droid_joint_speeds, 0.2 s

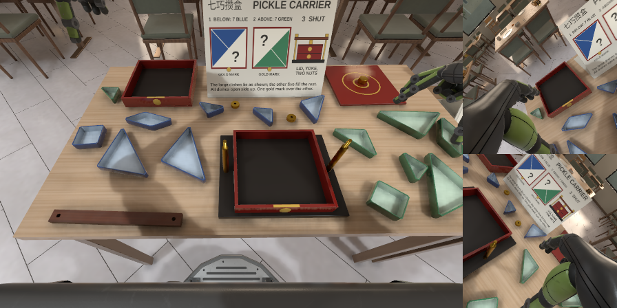R joints 76 95 -51 121 100 -75 7, 371 -371 229, -1 -1 -100, 93 37 -1, 96, tips 15 -12 123, 23 106 124, 6 106 125, -10 40 69, -22 39 63. L joints 106 52 -67 96 78 -97 41, 513 264 335, 0 0 -100, -100 0 0, 96, tips 15 12 123, 21 -106 124, 4 -106 125, -13 -107 122, -28 -104 102. Torso joints 364. Base. Head 0 55. Camera 93 -1 502, 57 0 -82, 0 -100 0

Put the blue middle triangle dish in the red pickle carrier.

[-0.09, 0.02, -0.08, 0.05, -0.18, 0.15, 0.18, 0.14, 0.001, 0.058, 0.005, 0.001, -0.076, 0.005, 0.000, -0.060, 0.000, 0.002, 0.000, -0.016, -0.002, 0.007, -0.017, 0.00, 0.00, 0.00, 0.00, 0.00, 0.00, 0.00, 0.00, 0.000, 0.000, 0.000, 0.000, 0.000, 0.000, 0.000, 0.000, 0.000, 0.000, 0.000, 0.000, 0.000, 0.000, 0.000, 0.000, 0.000, 0.000, 0.00, 0.00, 0.00]
